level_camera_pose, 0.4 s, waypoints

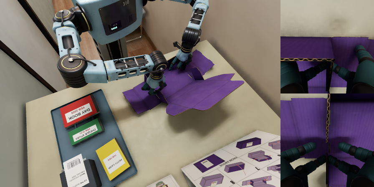R 57 658 375, 1 100 -1, 83 0 56, 39, tips 19 -28 112, 19 27 112, -19 6 120, -19 -7 121. L 225 692 562, 0 100 0, 83 0 56, 112, tips 19 68 131, 19 -67 131, -19 -6 121, -19 7 121. Base. Camera 706, -3 88 47, 100 3 0
R514664344501600499583500556039t500500500i500500500m500500500r500500500 L556673390500600500583500556112t500500500i500500500m500500500r500500500 B500500500

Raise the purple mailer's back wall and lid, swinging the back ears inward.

R512673348499600500583500556039i500501500m500490495r500511494 L556676391502600501583498556104t500497501i500508504m500510494r500489494
